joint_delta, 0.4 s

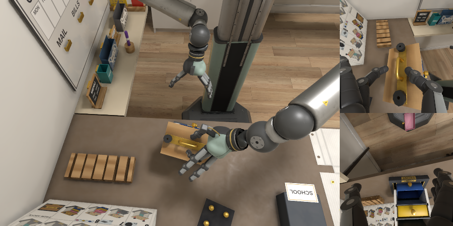R joints -33 47 -56 133 65 -59 -69, 203 -248 905, 36 -11 -93, 28 96 -1, 126, tips 0 -87 138, 23 85 140, 0 86 139, -23 86 139. L joints 68 -7 -92 52 -48 18 130, 500 -261 1011, -21 -68 -70, -96 29 0, 36, tips 0 28 145, 23 -102 130, 0 -25 146, -23 -102 129. Torso joints 931. Base. Camera 764 -311 1661, -51 -3 -86, 0 100 -3

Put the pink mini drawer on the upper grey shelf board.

R500499500500502500498499t500500500i500500500m500500500r500500500 L484471487454513508485501t500500500i500498499m500500500r500500500 B500500500
